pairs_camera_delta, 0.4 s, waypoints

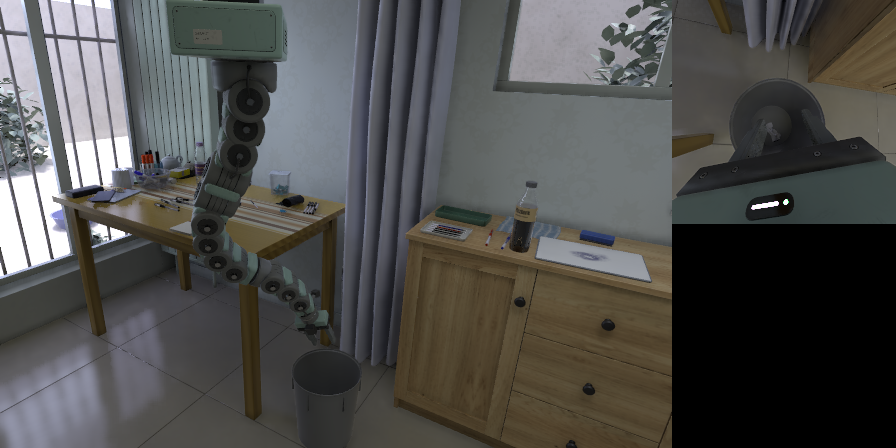R -44 421 1523, 31 73 61, 94 -16 -29, 61. Base. Camera 1333, 4 -94 -34

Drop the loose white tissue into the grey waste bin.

position x=+1 y=-2 z=+0 rotation rx=+0.2 ry=-0.1 rz=-0.3 | base forward=+0 left=+0 turn_left=+0.0
